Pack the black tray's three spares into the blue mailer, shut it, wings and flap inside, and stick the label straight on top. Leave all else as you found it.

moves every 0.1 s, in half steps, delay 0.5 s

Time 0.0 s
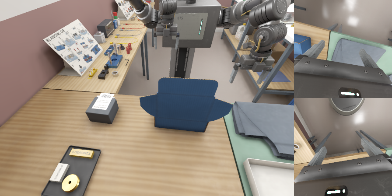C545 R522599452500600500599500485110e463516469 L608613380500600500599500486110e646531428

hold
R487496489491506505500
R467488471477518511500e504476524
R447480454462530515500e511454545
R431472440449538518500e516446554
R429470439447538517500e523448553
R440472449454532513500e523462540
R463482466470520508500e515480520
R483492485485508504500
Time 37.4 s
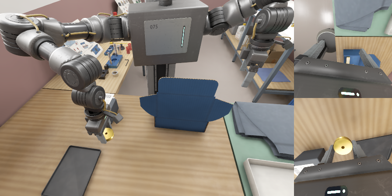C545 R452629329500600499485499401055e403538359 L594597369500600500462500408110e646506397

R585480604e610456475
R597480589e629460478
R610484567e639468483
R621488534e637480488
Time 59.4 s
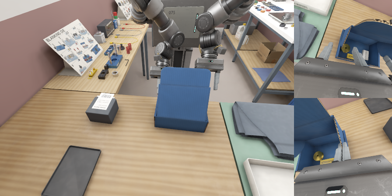C545 R507616371484556418402501520002e493524414 L560607367487570430401492510062e600513395

L466436466559444533500
L457440466560444527500
L446444469562442523500
L422454478562442519500e403502475
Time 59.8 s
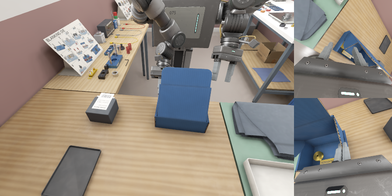C545 R508616370484556419402501520002e493524414 L570595364481586453410465473062e635510398

L398468486560446514500e374504477
L377488496552454507500
L375506506543462503500
L396520517530472501500
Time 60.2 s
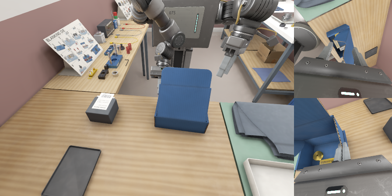C545 R507616370484556419402501520002e493524414 L563582357474595483439470427062e638511399

L426526524521480502500
L467534531511490501500
L494538535
L505540531
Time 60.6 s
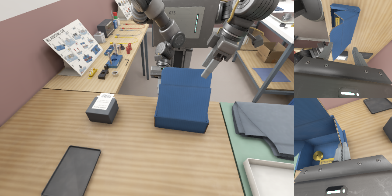C545 R507616370484556419402501520002e493524414 L545577355468594508468497405062e614512394

L503544526
L502548519
L500552513496500500500
L500550504493500501500
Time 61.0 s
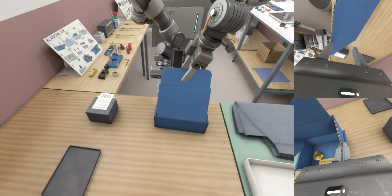C545 R507617370484556419402501520002e493524414 L529583361466592520483515403062e600519391

L499548497488500503500
L500542491483500503500
L501540489481500502500
L500532491488500501500
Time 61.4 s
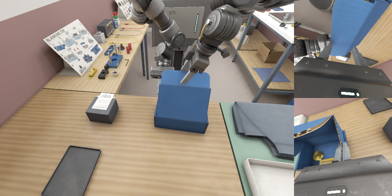C545 R507617370483556419402501520002e494524414 L530589366466592520483515403063e606525388

hold
hold
hold
hold
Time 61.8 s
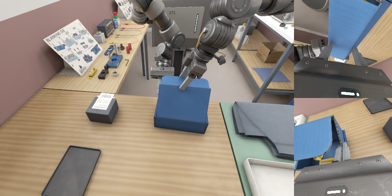C545 R507617370484556418402501520002e494525414 L530598366464592511483505402063e611530386

R503496499498500499540
R501496498498500499540
R500496500498498499540
R499502502500498500533
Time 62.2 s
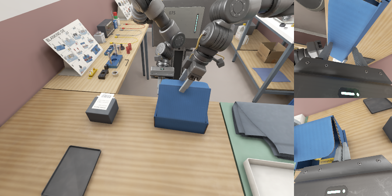C545 R507617370484556419402501520002e493524414 L529600365463593508483502401063e612531385

R500502500500500500500
hold
hold
R503500512
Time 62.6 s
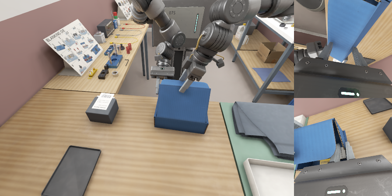C545 R507616370484555418402501520024e494524414 L529600365463593508483502401063e612532385

R508500533501504498500e555490511
R509498546e575486519
R504496551502506501500
R479496543504504500500e532484516
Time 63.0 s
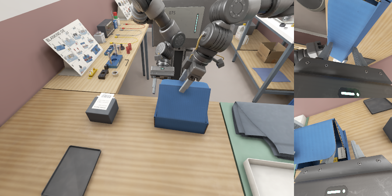C545 R508616370484555418402501520050e494524414 L529601365463593509483503401062e612532385

R448498530506502496500e471480504
R423502516510498494500e393478491
R417504506516496490500e313488492
R430508488523498489500e259500508
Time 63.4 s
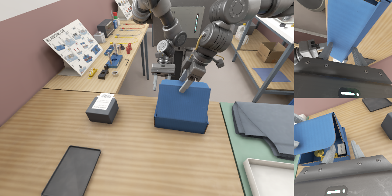C545 R509616377483556419402502522050e502523416 L529601365463593509483503401062e612532385

R457510466527496486500e256518531
R478508449530494484500
R488508434535492479500
R487510412547490472500
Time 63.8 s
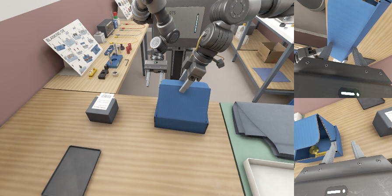C545 R500615383483559421403503523050e498519417 L530601365463593509483503401062e612532385

R488510396554488466500
R490508397552488465500
R494508406547488467500e529536467
R507510417540490473500
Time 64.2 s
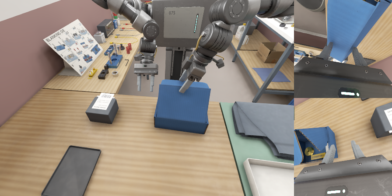C545 R490617376492575435403509521050e454521421 L529601365464593509483503401062e612532385

R525514430534492476500
R539520439532494480500
R562526446526494484500
R593532454520496487500
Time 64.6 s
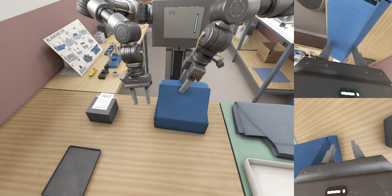C545 R487620357515593465405523520050e438531425 L529601365464593509483503401062e612532385

R610538466513498491500
R611538478510498494500
R594532490
R578528500501500498500
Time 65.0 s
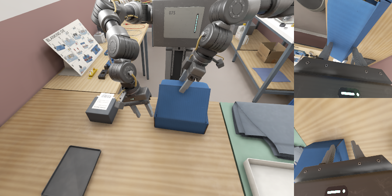C545 R491623343532594490408533522050e454540414 L529601365464593509483503401062e612532385

R554520508
R531510515
R511502514
hold
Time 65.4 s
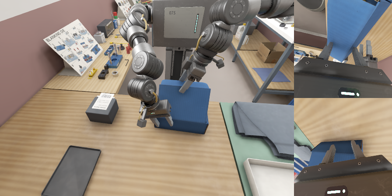C545 R510629337538593500410537523050e482554406 L529601365463593509483503401062e612532385

hold
L501504498497502501500
L501514498490506502500
L503526499486508502500
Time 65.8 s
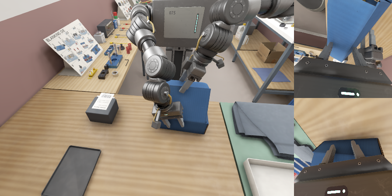C545 R522634338538592500410537523050e489558405 L530601365463593509483503401062e612532385

L503532499483506503500
L504534502483504503500
L504534502486502502500
L504534502488502501500
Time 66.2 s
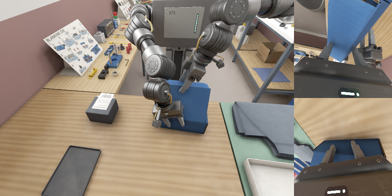C545 R523634339538592500410537523050e487557405 L529601365463593509482502402062e612532385

L503534499488502501500
L502534501488500503500
L503532504483500503500
L504530506478500505500
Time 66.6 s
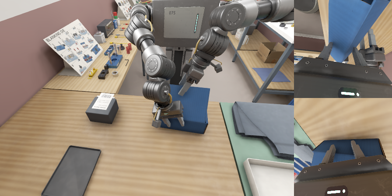C545 R523634339538592500410537523050e487557405 L530607366461592500479491403062e615535384

L504530506473500505500
L503528508473500505500
L505526509473500505500
L504522511476500504500
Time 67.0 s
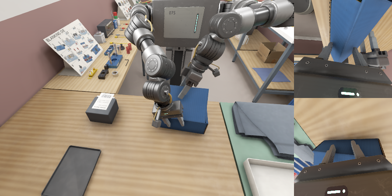C545 R523634339538592500410537523050e487557405 L530613366460591493479484404063e617539383

L504514506483500503500
L501508503
hold
hold
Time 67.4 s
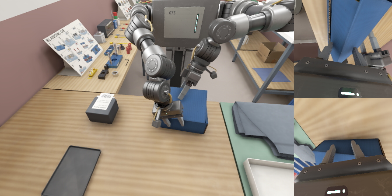C545 R523634339538592500410537523050e487557405 L530618368456587477480466408063e620542382

L503504504518502495504e499492502
L505508507535502492500
L506512510545502490500
L505516509547502490500
